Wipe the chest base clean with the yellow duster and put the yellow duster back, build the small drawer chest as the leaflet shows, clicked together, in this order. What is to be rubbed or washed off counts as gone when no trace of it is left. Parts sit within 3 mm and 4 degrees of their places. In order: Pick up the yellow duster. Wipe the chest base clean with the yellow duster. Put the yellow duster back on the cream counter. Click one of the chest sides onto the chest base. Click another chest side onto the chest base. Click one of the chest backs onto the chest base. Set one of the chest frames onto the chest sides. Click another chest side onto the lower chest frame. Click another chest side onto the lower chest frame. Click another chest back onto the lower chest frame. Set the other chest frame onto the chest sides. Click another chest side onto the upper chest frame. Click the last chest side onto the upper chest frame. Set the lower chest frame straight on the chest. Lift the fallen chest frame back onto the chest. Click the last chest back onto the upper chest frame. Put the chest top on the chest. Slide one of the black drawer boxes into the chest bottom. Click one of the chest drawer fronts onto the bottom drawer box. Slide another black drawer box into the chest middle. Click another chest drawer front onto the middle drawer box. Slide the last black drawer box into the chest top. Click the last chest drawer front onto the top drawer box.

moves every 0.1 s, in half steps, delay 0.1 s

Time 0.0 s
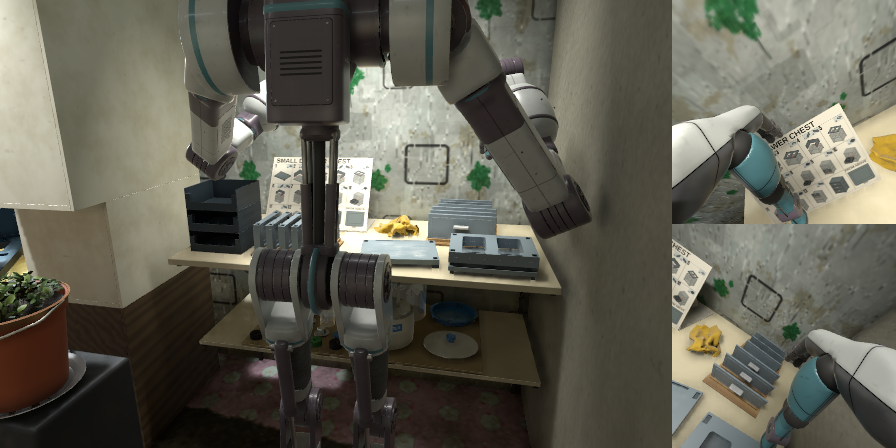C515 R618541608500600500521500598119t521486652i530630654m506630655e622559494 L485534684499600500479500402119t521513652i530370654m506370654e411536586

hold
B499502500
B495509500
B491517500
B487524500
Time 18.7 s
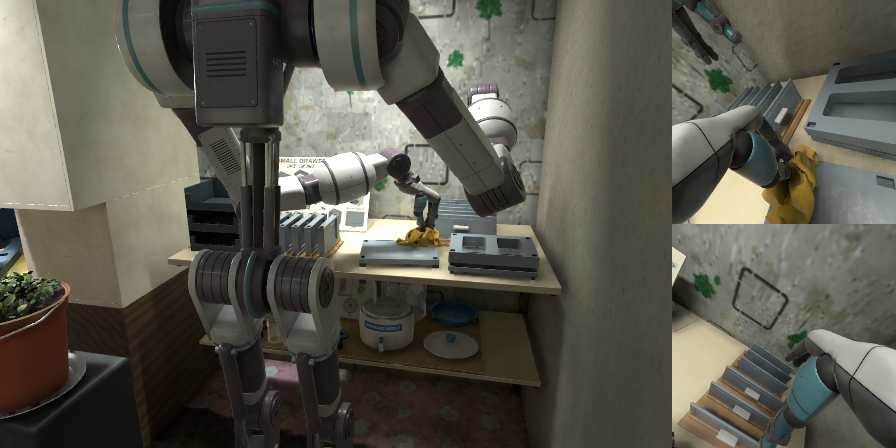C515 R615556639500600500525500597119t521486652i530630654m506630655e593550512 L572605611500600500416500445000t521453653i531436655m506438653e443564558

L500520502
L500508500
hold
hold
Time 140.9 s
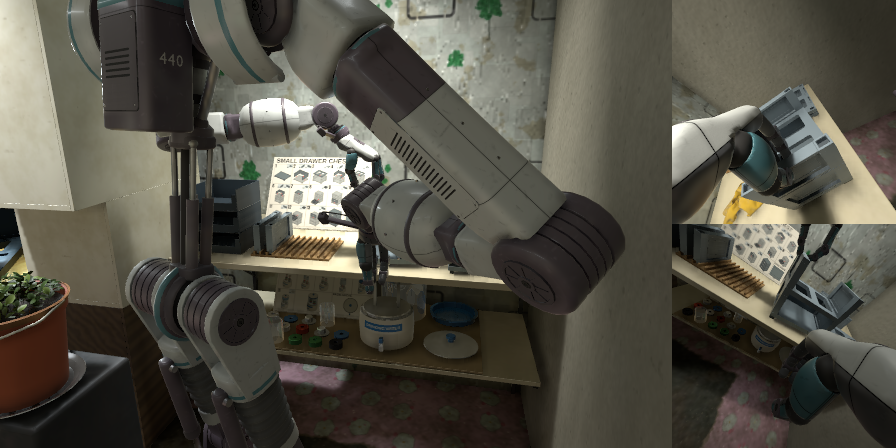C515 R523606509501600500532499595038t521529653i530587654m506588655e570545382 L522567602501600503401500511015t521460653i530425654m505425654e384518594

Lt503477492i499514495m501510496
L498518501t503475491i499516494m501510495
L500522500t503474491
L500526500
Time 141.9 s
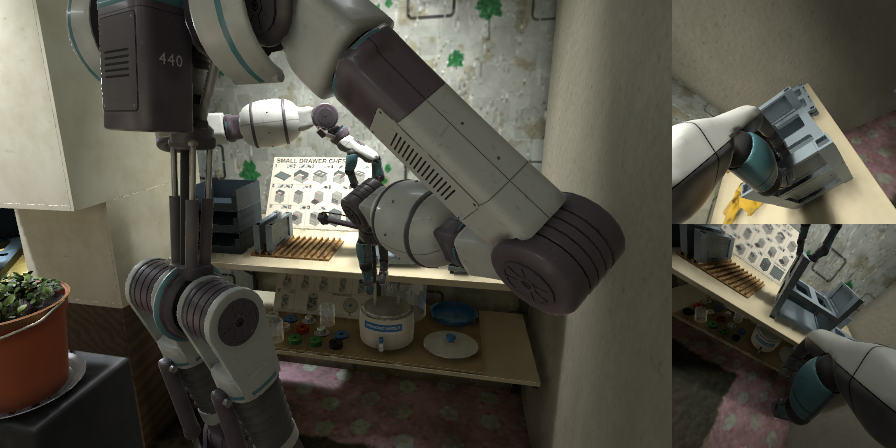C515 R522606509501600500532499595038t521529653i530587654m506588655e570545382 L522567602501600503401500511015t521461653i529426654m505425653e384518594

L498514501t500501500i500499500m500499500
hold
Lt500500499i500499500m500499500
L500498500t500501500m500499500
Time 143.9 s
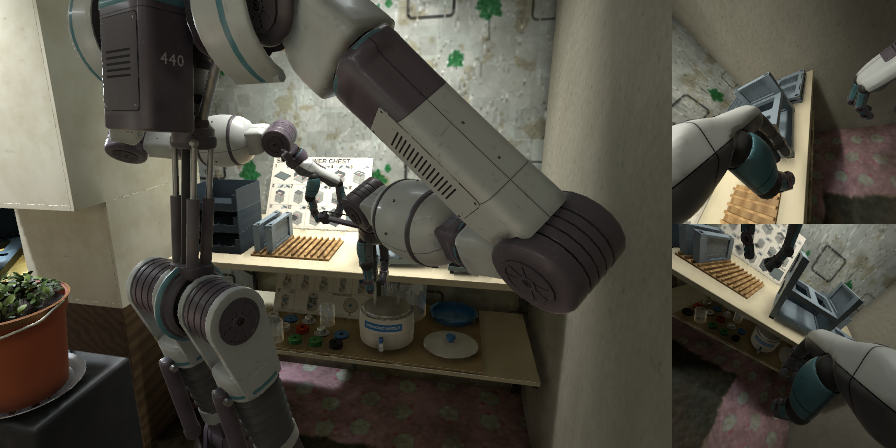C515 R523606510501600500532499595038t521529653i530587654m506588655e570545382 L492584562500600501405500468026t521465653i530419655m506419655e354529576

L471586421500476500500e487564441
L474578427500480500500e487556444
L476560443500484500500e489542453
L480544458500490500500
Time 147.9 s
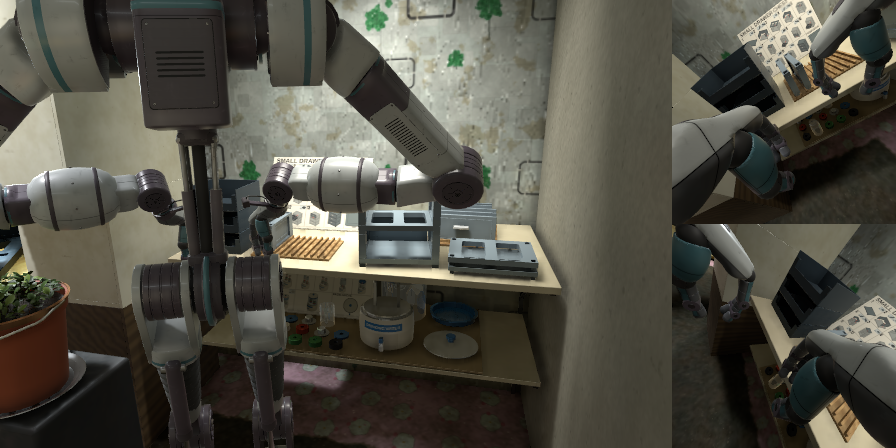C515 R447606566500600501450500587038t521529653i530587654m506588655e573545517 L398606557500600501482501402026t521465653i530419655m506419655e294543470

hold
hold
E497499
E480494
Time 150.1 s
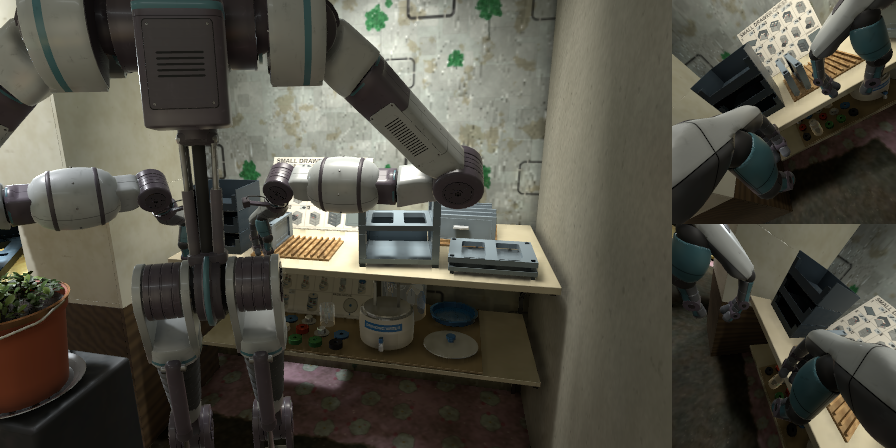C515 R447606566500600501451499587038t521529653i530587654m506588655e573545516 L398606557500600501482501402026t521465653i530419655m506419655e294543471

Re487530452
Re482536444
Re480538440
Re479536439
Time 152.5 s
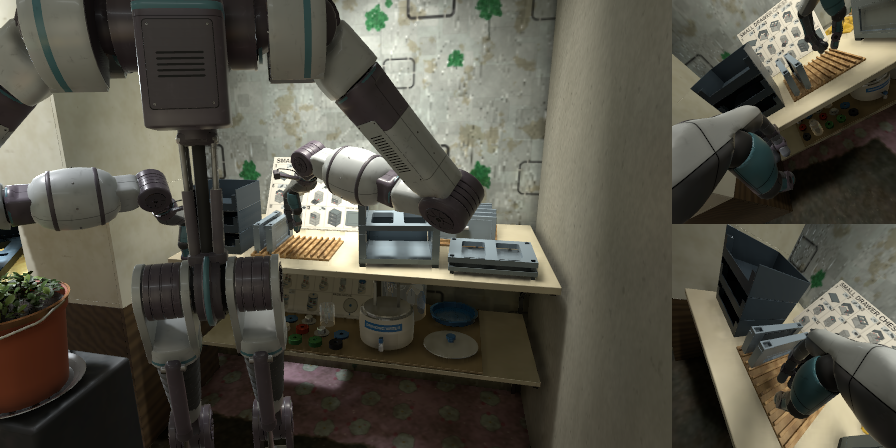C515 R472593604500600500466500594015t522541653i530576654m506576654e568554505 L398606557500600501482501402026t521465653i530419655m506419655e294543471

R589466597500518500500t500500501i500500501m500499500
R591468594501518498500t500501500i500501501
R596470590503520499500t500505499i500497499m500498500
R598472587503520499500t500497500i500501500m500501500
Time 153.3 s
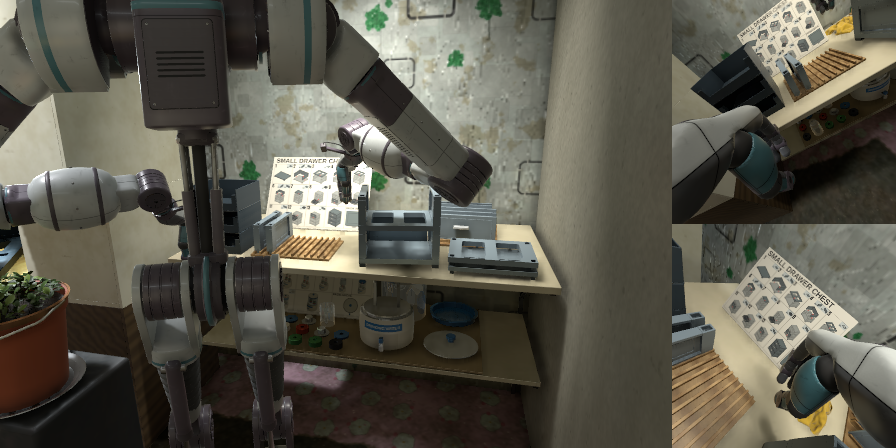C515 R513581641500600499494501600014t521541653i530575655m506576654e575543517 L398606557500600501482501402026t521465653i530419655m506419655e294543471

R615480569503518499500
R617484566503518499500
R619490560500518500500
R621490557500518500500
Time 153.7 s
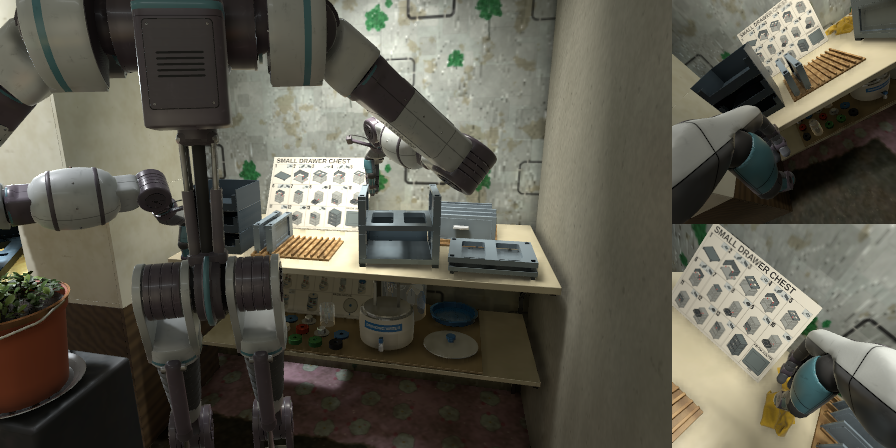C515 R538577655499600499507501600014t521541653i530575655m506576655e578536522 L398606557500600501482501402026t521465653i530419655m506419655e294543471

R624492553501518498500
R627496548501518498500
R628498544501516498500
R628502539501516498500
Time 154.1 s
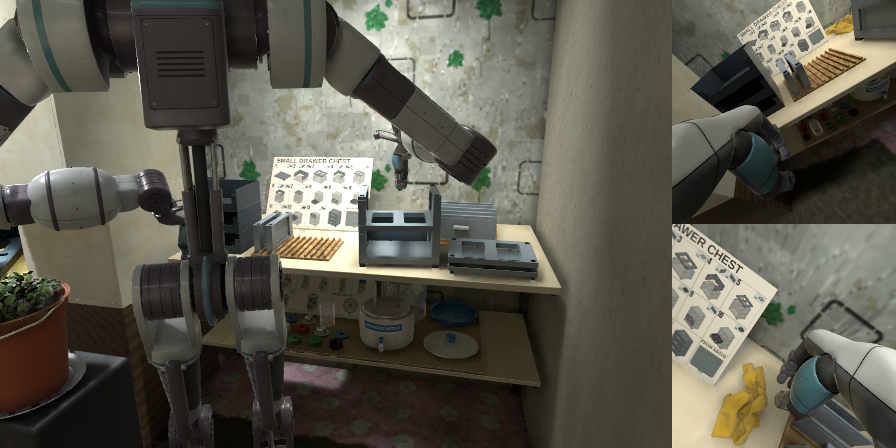C515 R565576665499600499519501598014t521541654i530575655m506576655e580532527 L398606557500600501482501402026t521465653i530419655m506419655e294543471

R630506536501514498500
R631508532501512498500
R631512529501510498500
R630518523502510497500
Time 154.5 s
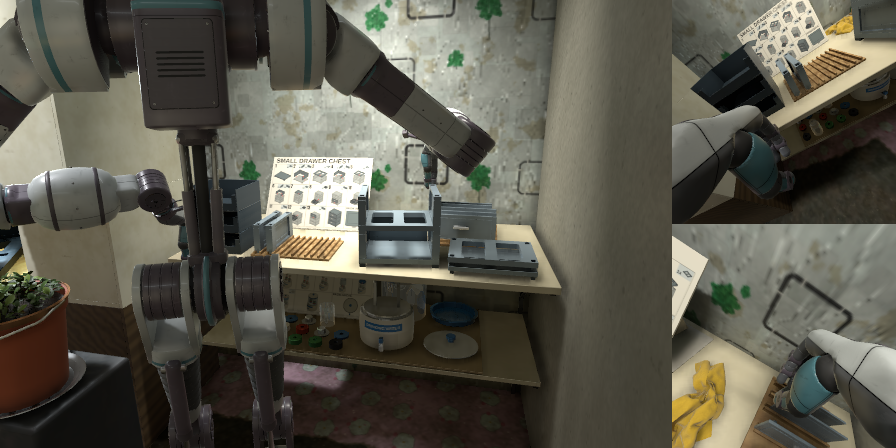C515 R593577672498600499528502596014t521541653i530575655m506576655e579527533 L398606557500600501482501402026t521465653i530419655m506419655e294543471

R623522519
R611526515
R584528509501500498500
R554530506
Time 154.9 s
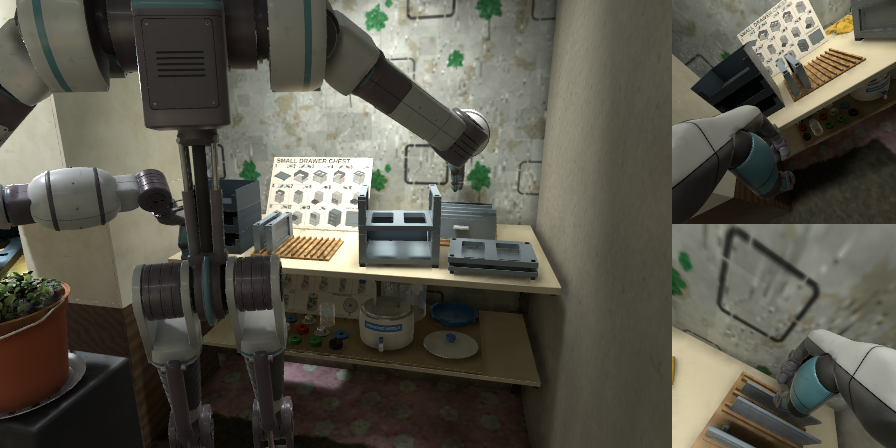C515 R616582675498600499530501595014t521541653i530575655m506576655e577523541 L398606557500600501482501402026t521465653i530419655m506419655e294543471

R527528504
R507524500
hold
R498504499
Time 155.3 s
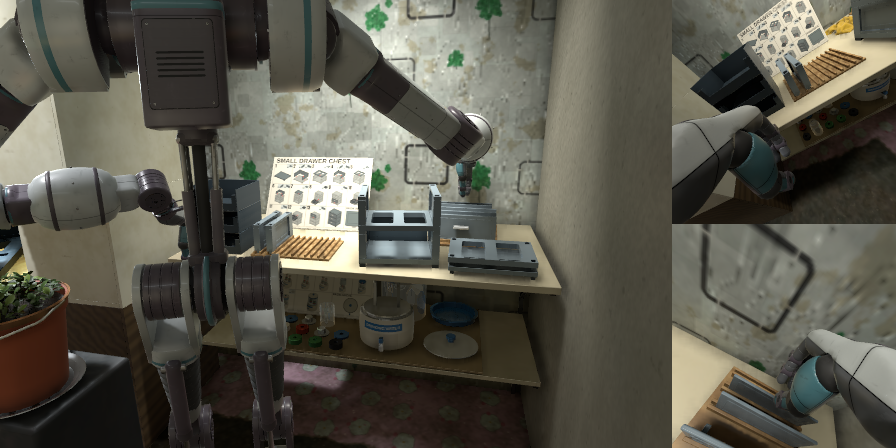C515 R619587675499600500530501595014t521541654i530575655m506576655e576524543 L398606557500600501482501402026t521465653i530419655m506419655e294543471

hold
hold
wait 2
R500502500
R502504501
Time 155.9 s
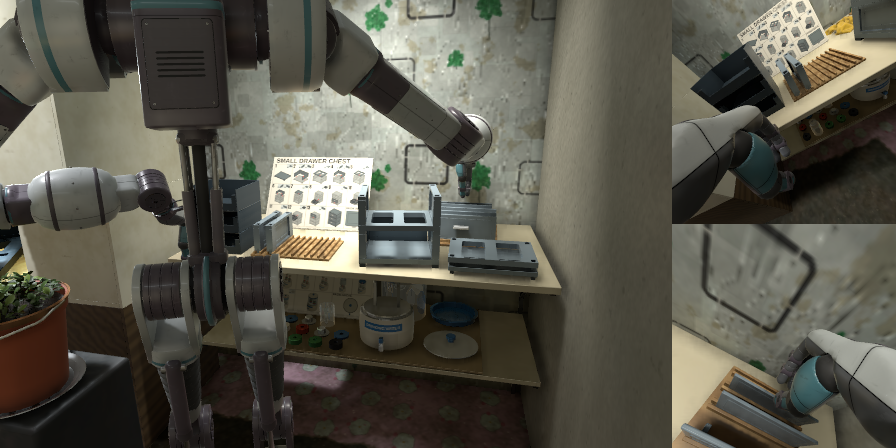C515 R619587675499600500530500595014t521541653i530575655m506576655e576524543 L398606557500600501482501402026t521465653i530419655m506419655e294543471

hold
hold
hold
R503512499501500498500
R507526500503498499500
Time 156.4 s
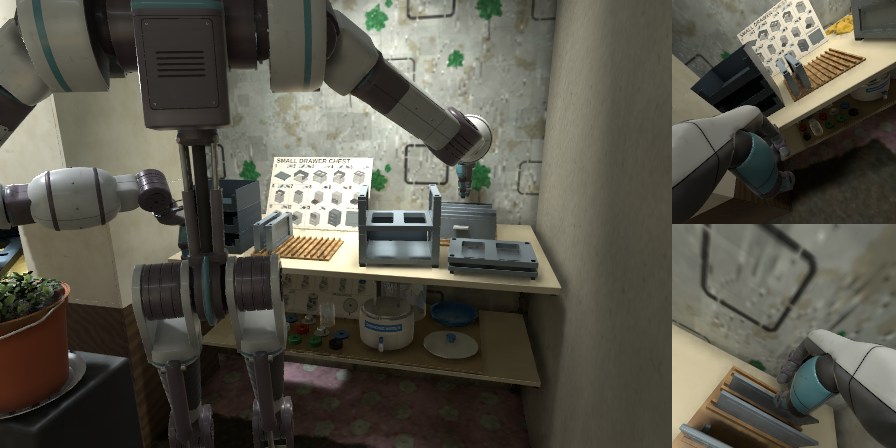C515 R620587676500600500530500595014t521541653i530575655m506576655e575524544 L398606557500600501482501402026t521465653i530419655m506419655e294543471

R510542500503498499500
R509546501504498498500
R504542501
R503528499
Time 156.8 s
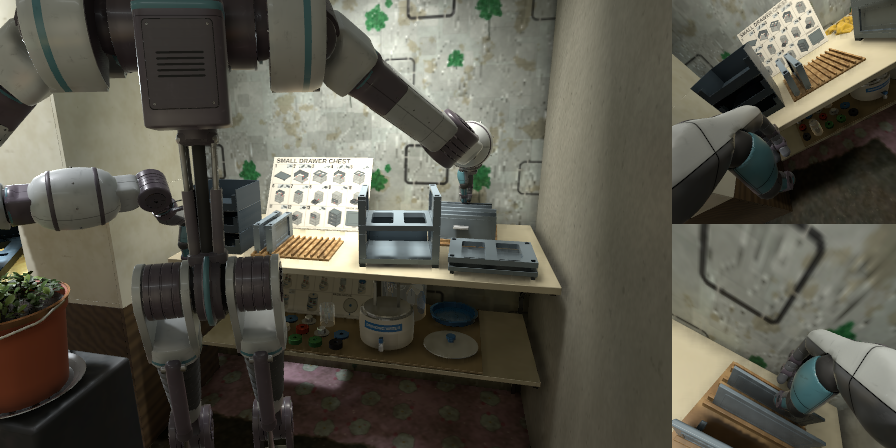C515 R621596676500600502529498596014t521541654i530575655m506576655e572526545 L398606557500600501482501402026t521465653i530419655m506419655e294543471

R500512500
hold
hold
R501502498
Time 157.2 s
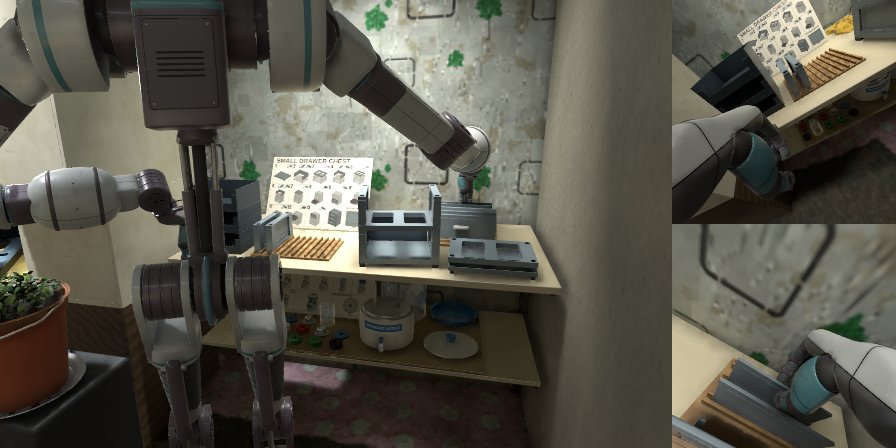C515 R621598676501600502529498596014t521541654i530575655m506576655e572526546 L398606557500600501482501402026t521465653i530419655m506419655e294543471

hold
hold
hold
R501500498
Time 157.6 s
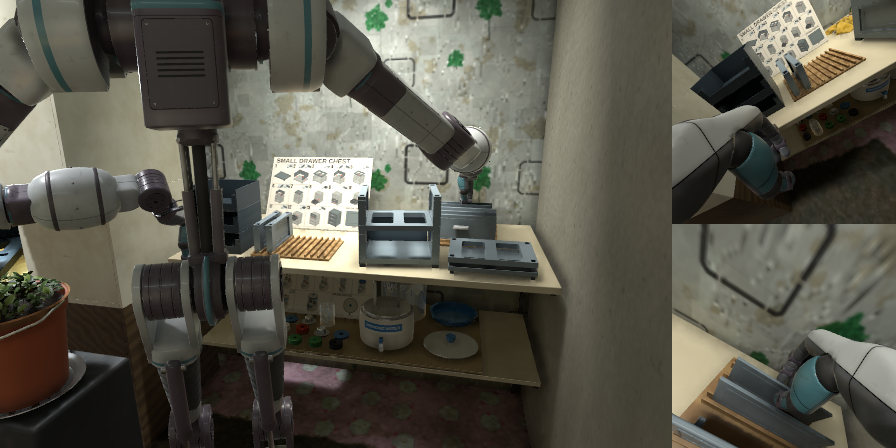C515 R622598676501600502529498596014t521541654i530575655m506576655e572526546 L398606557500600501482501402026t521465653i530419655m506419655e294543471

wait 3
Rt500505500i500495500m500496500
Rt500507500i500494500m500495500
Ri500493500m500495500
Rt500506500i500493500m500495500
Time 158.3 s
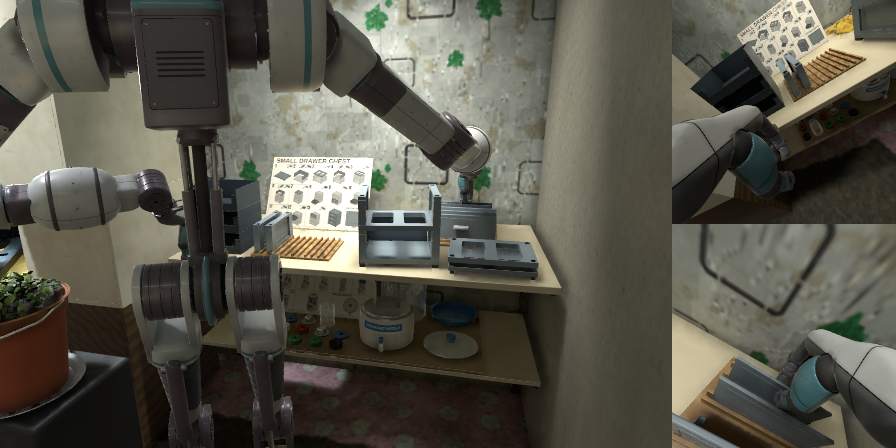C515 R622598675501600502529498596005t521545654i530571655m506572655e572526546 L398606557500600501482501402026t521465653i530419655m506419655e294543471

Rt500501500i500498500m500495500
Ri500499499m500494500
Rt501508498i500493498m500499499
Rt502519494i499487496m500497498
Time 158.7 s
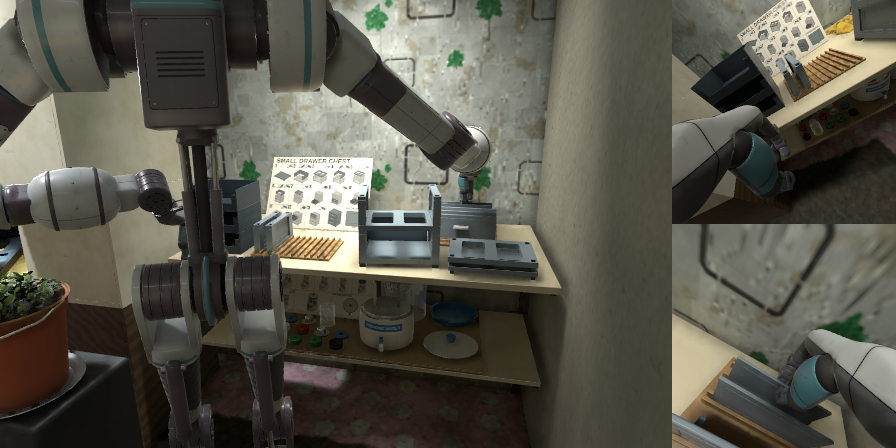C515 R622598675501600502529498596002t521545654i530568655m506567655e572526546 L398606557500600501482501402026t521465653i530419655m506419655e294543471

R500502500t503528489i499482493m501495496
Rt503528489i499481492m501492496
Rt503528489i499480492m501491496
hold
Rm500492496
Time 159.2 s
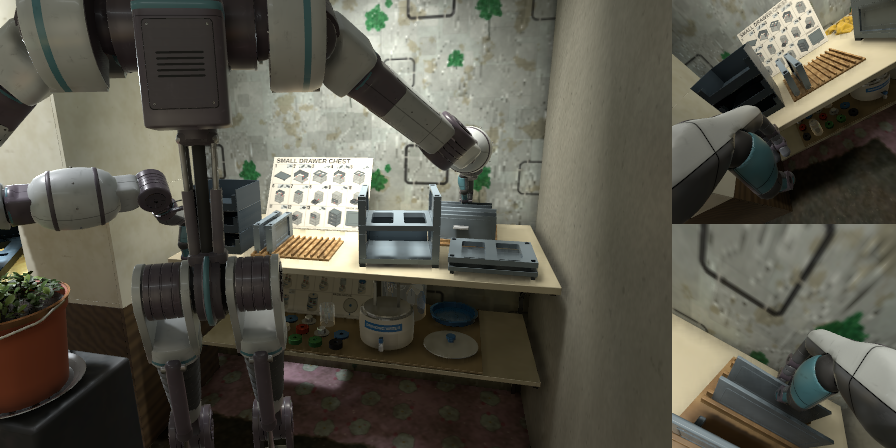C515 R622598675501600502529497596000t522547654i532566656m506567655e572526545 L398606557500600501482501402026t521465653i530419655m506419655e294543471

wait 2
R499488502
R497470501
R497444501
R492422497500498500500
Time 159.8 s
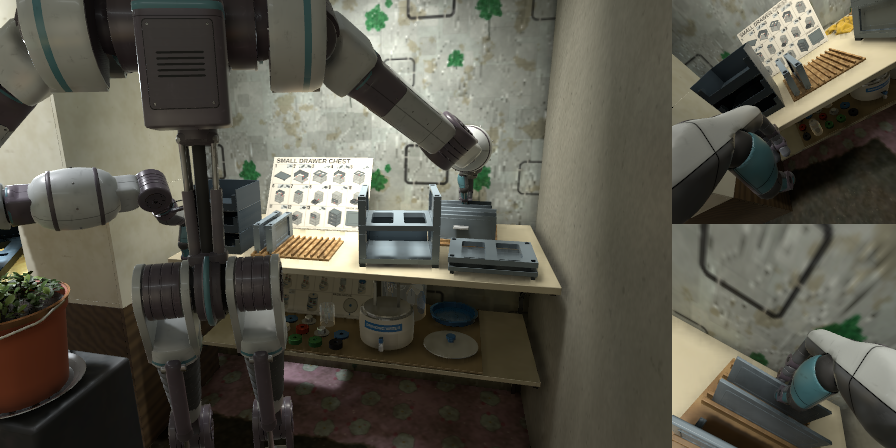C515 R621595676501600502529498596000t522547654i532566656m506567654e574526543 L398606558500600501482501402026t521465653i530419655m506419655e294543471

R475402495500496500500
R453396487499494502500e542476461
R434402476499494502500
R420418462497492501500
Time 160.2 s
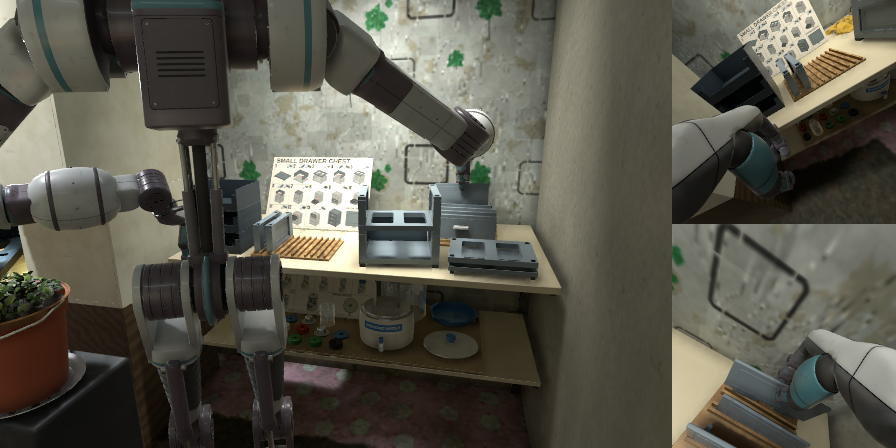C515 R615575674501600503527497596000t522547654i532566656m506568655e582521535 L398606557500600501482501402026t521465653i530419655m506419655e294543471

R408442447496492502500
R403460436498492503500
R402478428498492503500
R402490423498492503500
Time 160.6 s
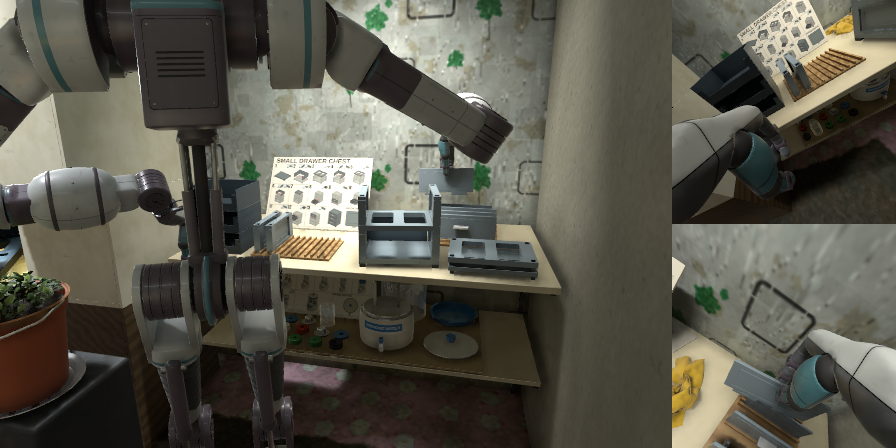C515 R595563662502600502522498598000t522547654i532566656m506568655e590520519 L398606557500600501482501402026t521465653i530419655m506419655e294543471

R402498421498492503500
R403504419496490502500
R405508420496492502500
R407508419498494503500
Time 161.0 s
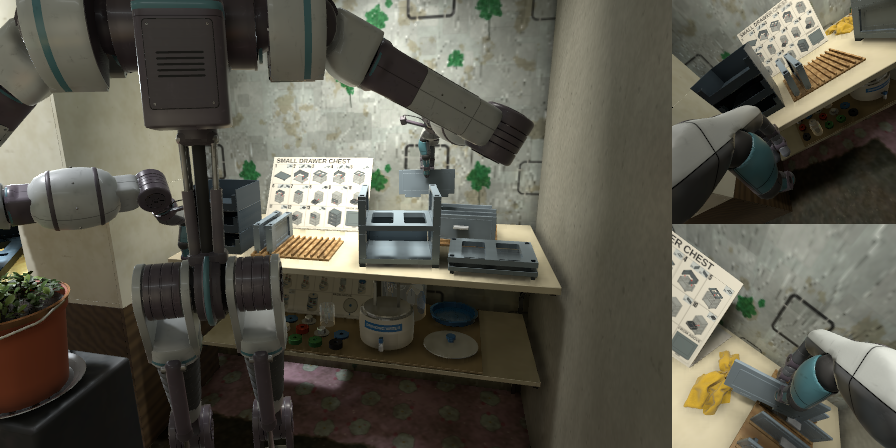C515 R575563646501600501516498599000t522547654i532566656m506568655e594520505 L398606557500600501482501402026t521465653i530419655m506419655e294543471

R412508423498494503500
R422504430497494501500
R441502445
R458502459t504528488i496481491
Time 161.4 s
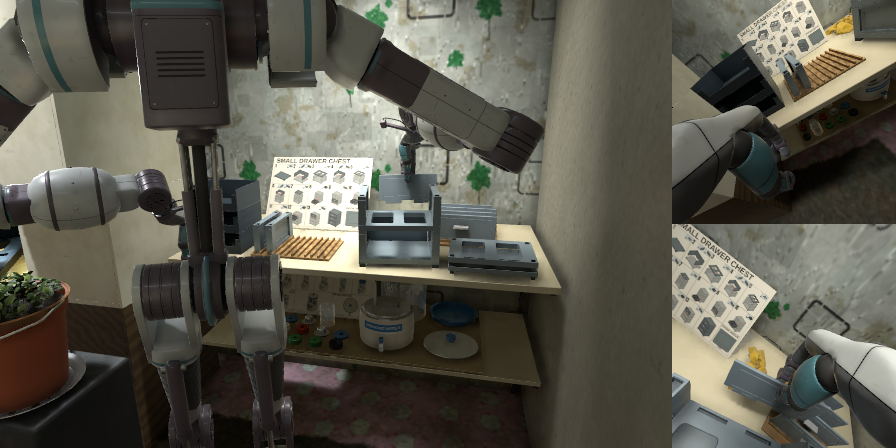C515 R557564630501600501512499599000t522547654i532566656m506568655e594523496 L398606557500600501482501402026t521465653i530419655m506419655e294543471

R477502470498498503500
R490502479
R498500489t507528489i503481493
hold
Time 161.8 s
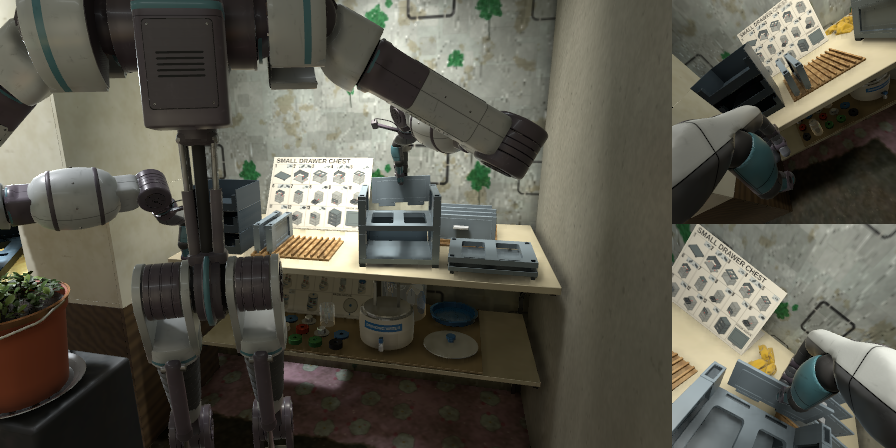C515 R553564624500600501511499599000t519547653i525566655m506568654e594524492 L398606557500600501482501402026t521465653i530419655m506419655e294543471

hold
hold
hold
hold
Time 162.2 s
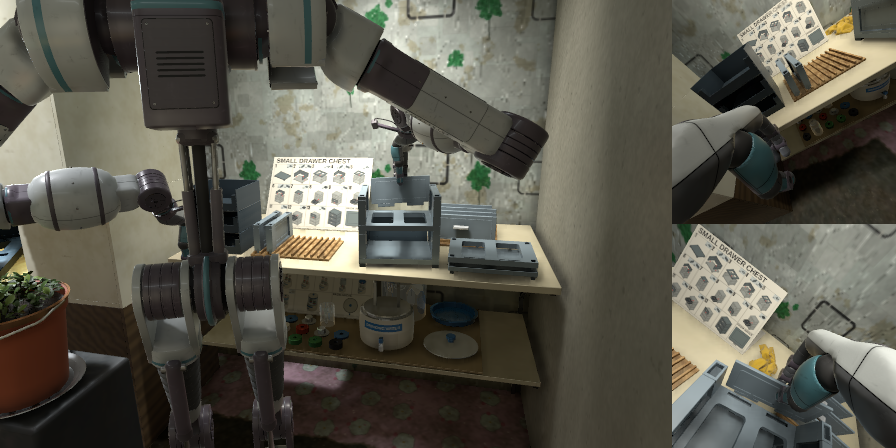C515 R553564624500600500511500599000t520547654i530566656m506568654e594524492 L398606557500600501482501402026t521465653i530419655m506419655e294543471

hold
hold
R499498502
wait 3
R498502499503502499500
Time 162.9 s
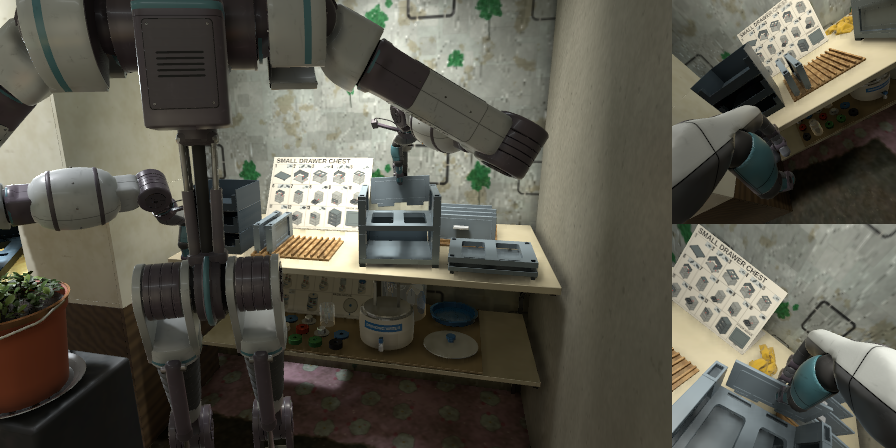C515 R553564625500600500511500599000t520547654i530566656m506568654e594524492 L398606557500600501482501402026t521465653i530419655m506419655e294543471

R496504495506506502500
R495508494509506504500
R494508491509506504500
R496508485
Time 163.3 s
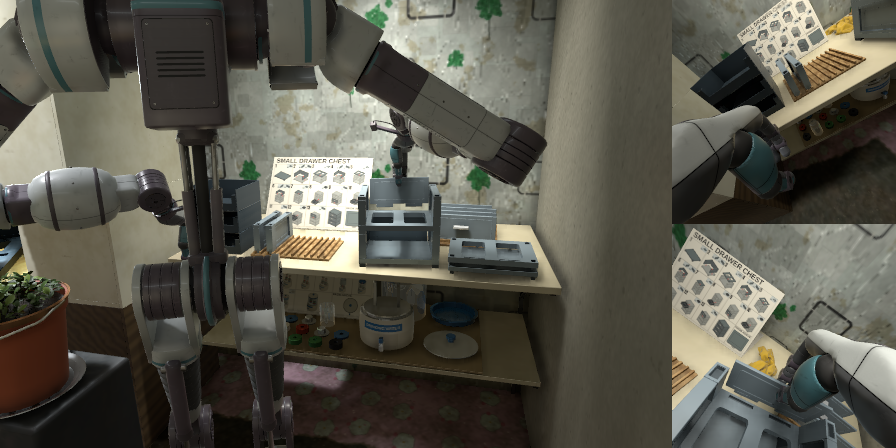C515 R552565624498600506515495599000t520547654i530566656m506568654e592529488 L398606557500600501482501402026t521465653i530419655m506419655e294543471

R498508482502502501500
R499506487
hold
hold
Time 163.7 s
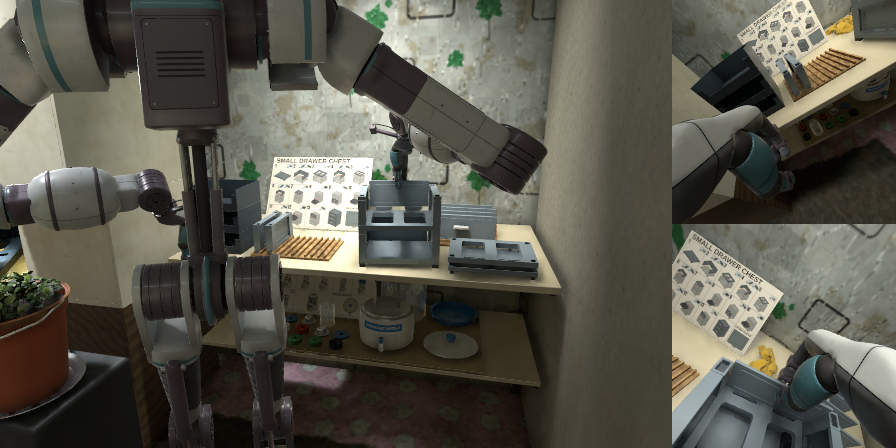C515 R551566621497600507516494599000t520547654i530566656m506568654e591531485 L398606557500600501482501402026t521465653i530419655m506419655e294543471

hold
hold
R499500497501500498500
R499500497504500498500
R498500496506500499500
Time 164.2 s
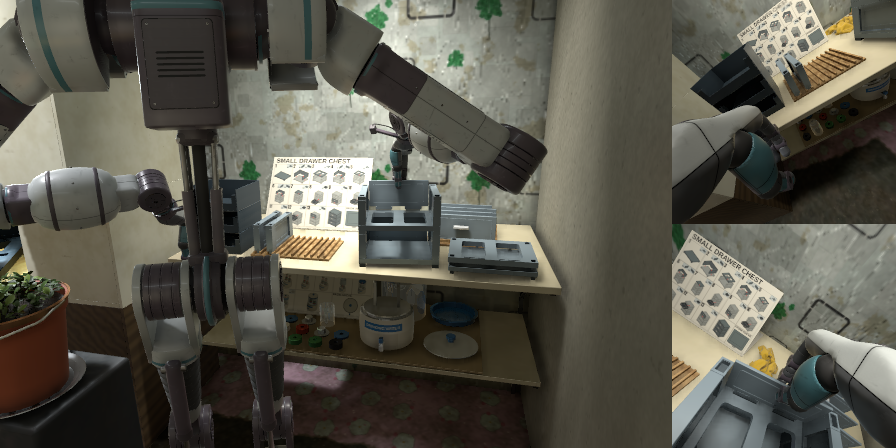C515 R551566621498600507516493598000t520547654i530566656m506568654e590531484 L398606557500600501482501402026t521465653i530419655m506419655e294543471

R499500494506500499500
R501504496504500498500
R500508500
R499510502e499502497
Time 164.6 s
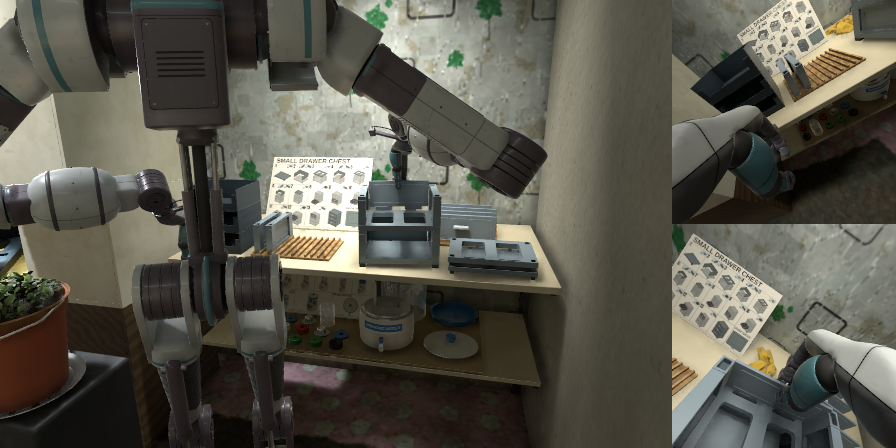C515 R551567620499599510516490598000t520547654i530566656m506568654e589533482 L398606557500600501482501402026t521465653i530419655m506419655e294543471

R500508500e501498498
R500504500e500500500
Re501500498
hold
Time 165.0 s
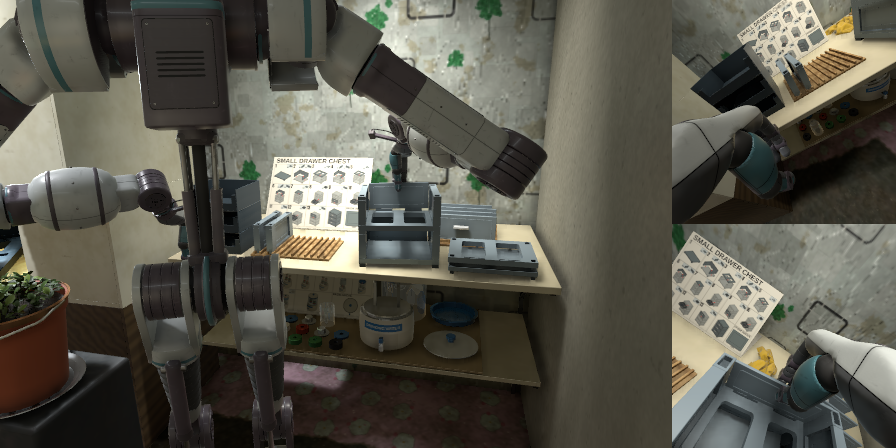C515 R551568621499599511516490598000t520547654i530566656m506568654e589532482 L398606557500600501482501402026t521465653i530419655m506419655e294543471

hold
R500504500
R500510500
R500512500t507529489i499481492
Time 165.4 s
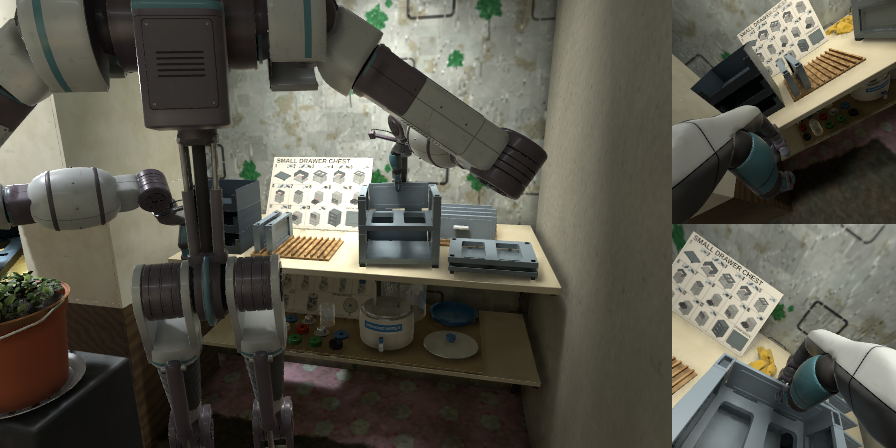C515 R551569621499599511516490598000t520547654i530566656m506568654e589533482 L398606557500600501482501402026t521465653i530419655m506419655e294543471

R500510500
R500512500
R500514500
R500518500500500500500
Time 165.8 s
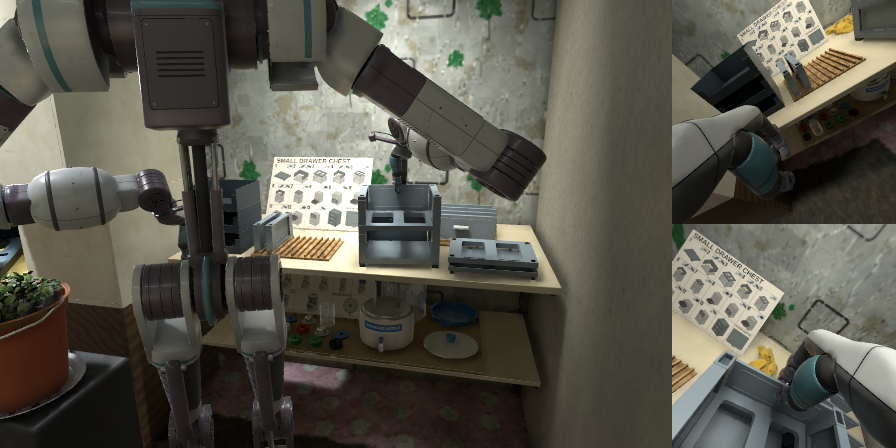C515 R551570621499599511516489598000t520548654i529566656m506568654e589533482 L398606557500600501482501402026t521465653i530419655m506419655e294543471

hold
hold
R500506500t504528489
R501494498
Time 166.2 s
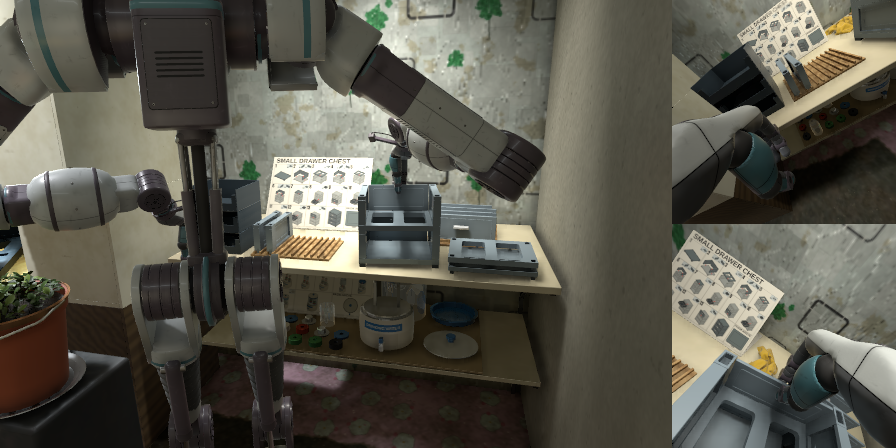C515 R551570621499599511516489598000t520548654i529566656m506568654e589533482 L398606557500600501482501402026t521465653i530419655m506419655e294543471

R504482498
R508472498
R512478496497498501500
R515490496
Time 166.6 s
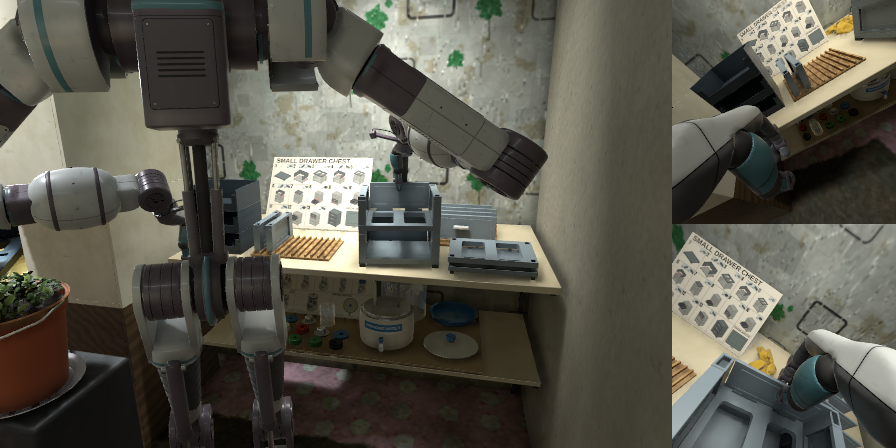C515 R552567620499599511516490598000t520548654i529566656m506568655e590531482 L398606558500600501482501402026t521465653i530419655m506419655e294543471

R513498499497500501500
hold
hold
hold
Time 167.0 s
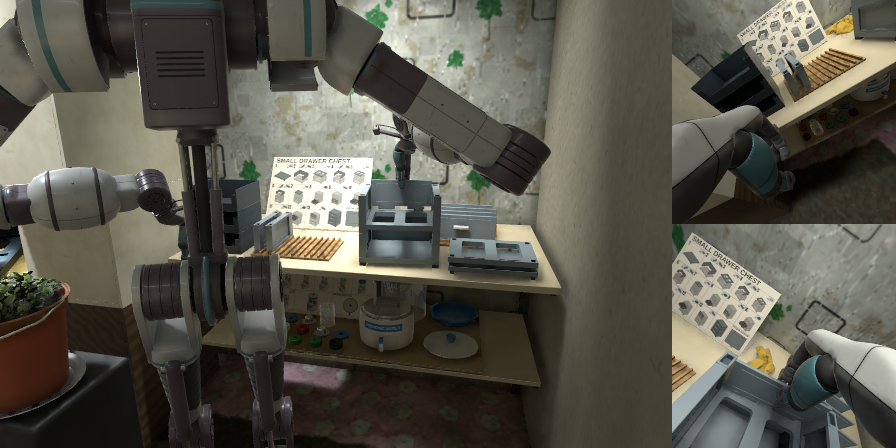C515 R554566620498600509515491598000t520548654i529566656m506568655e591530482 L398606557500600501482501402026t521465653i530419655m506419655e294543471

hold
R502502501500502500500
R501504506499506497500
R500504507499508497500
R500504507499508497500
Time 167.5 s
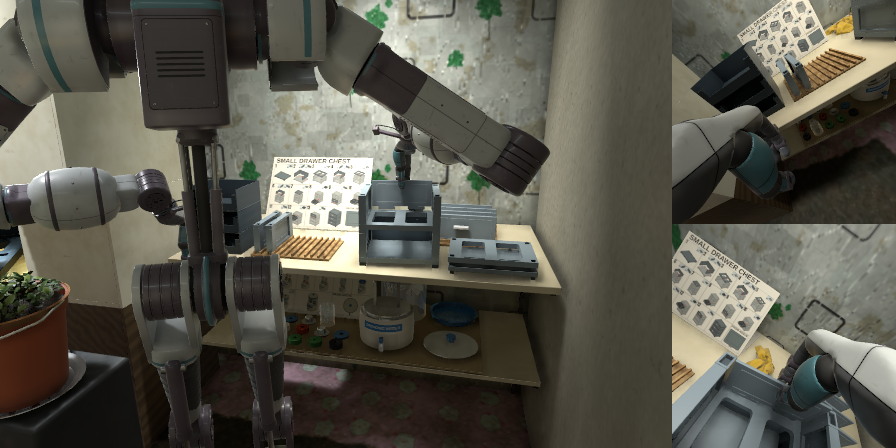C515 R554566621499600509518491598000t520548654i529566656m506568655e590531483 L398606557500600501482501402026t521465653i530419655m506419655e294543471

R499506504501506498500
R501510503
R500512500
R500512500
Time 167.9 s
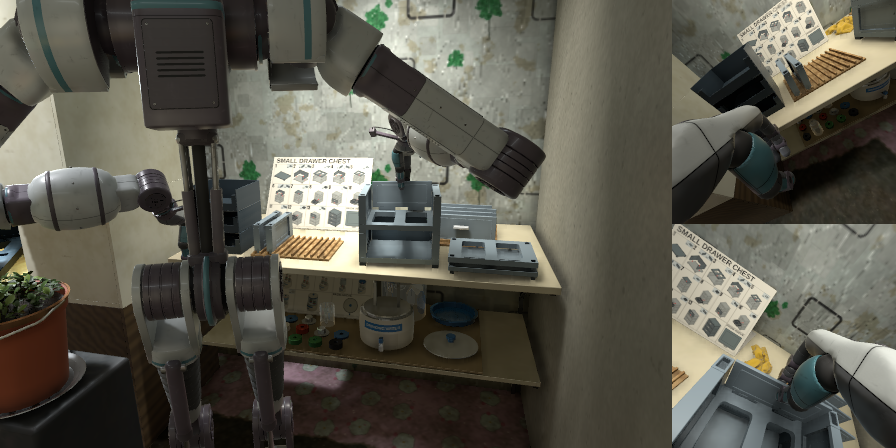C515 R554568622500600509521491597000t520548654i529566656m506568655e589533484 L398606557500600501482501402026t521465653i530419655m506419655e294543471

hold
hold
hold
hold
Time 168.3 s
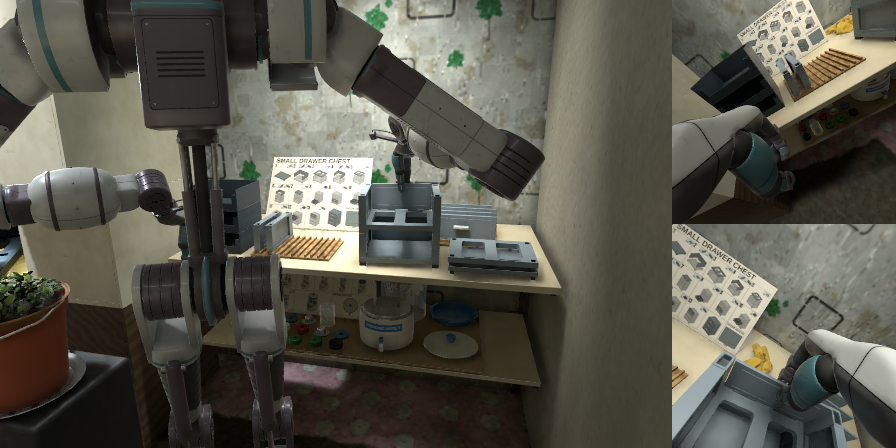C515 R554569622500600509521491597000t520548654i529566656m506568655e589533484 L398606557500600501482501402026t521465653i530419655m506419655e294543471

R500502500
R500508500
R500512500
R500512500
R500516500
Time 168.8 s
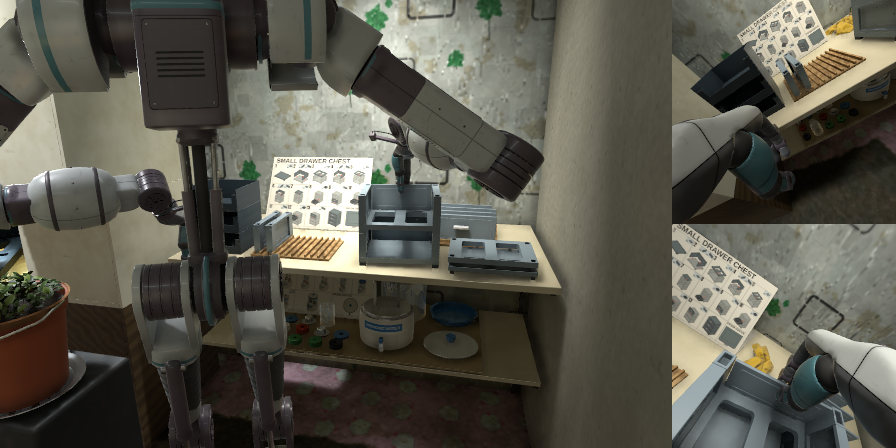C515 R554570622500600510521490597000t520548654i529566656m506568655e589534483 L398606557500600501482501402026t521465653i530419655m506419655e294543471

R500520500
R501524498
hold
hold
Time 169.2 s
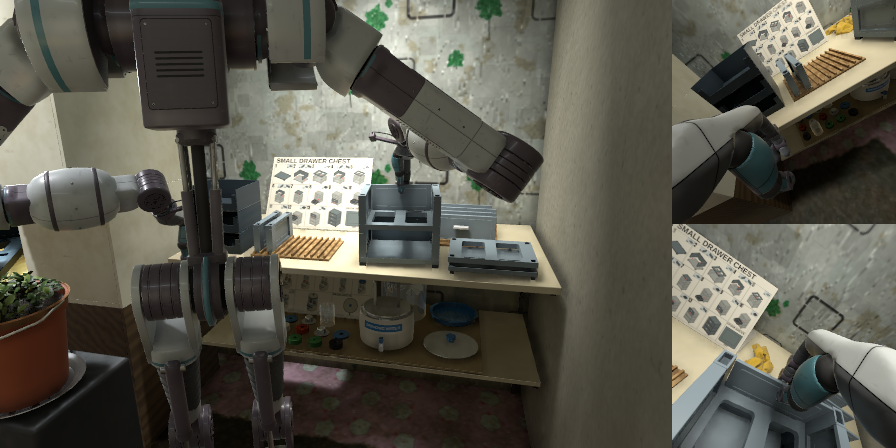C515 R554571622500599510521490597000t520548653i529566656m506568654e588534483 L398606557500600501482501402026t521465653i530419655m506419655e294543471

hold
hold
R502516501t502514495i500490496m500495498e501498503
R502512501t500499500i500499500m500499500e503494502
Ri500501500m500501500
